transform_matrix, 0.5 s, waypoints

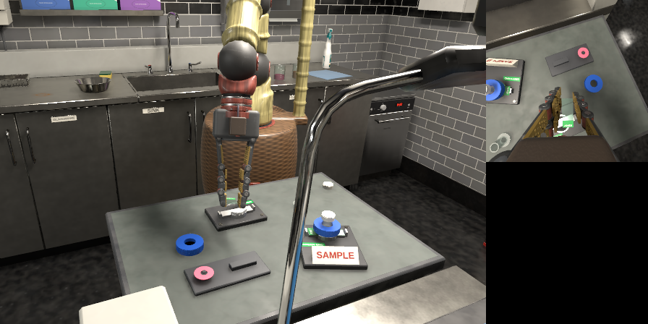R 683 -78 96, 34 -3 -94, 6 -100 6, 25. Base. Camera 1378 -98 486, -91 5 -41, 4 100 3
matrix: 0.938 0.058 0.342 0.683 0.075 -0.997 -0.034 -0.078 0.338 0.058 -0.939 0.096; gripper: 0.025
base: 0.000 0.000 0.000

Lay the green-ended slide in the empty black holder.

matrix: 0.651 -0.700 0.294 0.632 -0.744 -0.665 0.065 -0.106 0.150 -0.261 -0.954 0.071; gripper: 0.020
